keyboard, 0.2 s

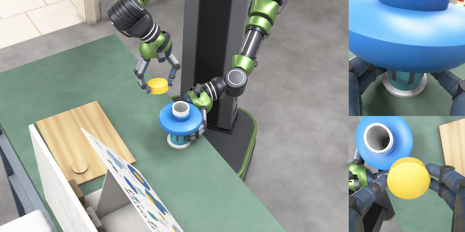R -18 1064 1163, 8 96 -25, -94 -1 -33, 49, tips 0 -32 145, 12 34 147, -12 34 146. L 49 1210 1121, -46 23 -86, -88 0 48, 49, tips 0 33 144, 12 -33 146, -12 -33 147. Base. Camera 2145, 2 72 70, 100 -3 0

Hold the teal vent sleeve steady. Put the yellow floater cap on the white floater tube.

R> d27 s1 i2 q3 x15 L> x15
